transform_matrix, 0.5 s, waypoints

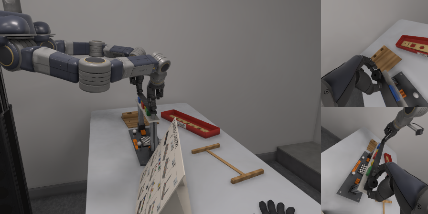R 558 -87 1021, 0 0 -100, 6 100 0, 44, tips 15 17 124, 24 76 125, 6 77 126, -10 40 66, -21 39 59. L 558 261 1023, 0 0 -100, -6 -100 0, 44, tips 15 -17 124, 24 -76 125, 6 -76 125, -10 -40 66, -22 -39 59. Base. Camera 338 -1142 1340, 23 93 -29, 97 -24 -2
right matrix: -0.998 0.062 0.001 0.558 0.062 0.998 0.000 -0.087 -0.001 0.000 -1.000 1.021; gripper: 0.044; thumb: 0.015 0.017 0.124; index: 0.024 0.076 0.125; middle: 0.006 0.077 0.126; ring: -0.010 0.040 0.066; little: -0.021 0.039 0.059
left matrix: 0.998 -0.059 0.000 0.558 -0.059 -0.998 0.002 0.261 0.000 -0.002 -1.000 1.023; gripper: 0.044; thumb: 0.015 -0.017 0.124; index: 0.024 -0.076 0.125; middle: 0.006 -0.076 0.125; ring: -0.010 -0.040 0.066; little: -0.022 -0.039 0.059
base: 0.000 0.000 0.000

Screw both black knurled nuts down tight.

right matrix: -0.998 0.063 0.001 0.559 0.063 0.998 -0.001 -0.087 -0.001 -0.001 -1.000 1.020; thumb: 0.015 0.016 0.124; middle: 0.006 0.076 0.126; ring: -0.010 0.040 0.065
left matrix: 0.998 -0.061 0.000 0.559 -0.061 -0.998 0.002 0.263 0.000 -0.002 -1.000 1.022; thumb: 0.016 -0.018 0.124; little: -0.022 -0.040 0.058
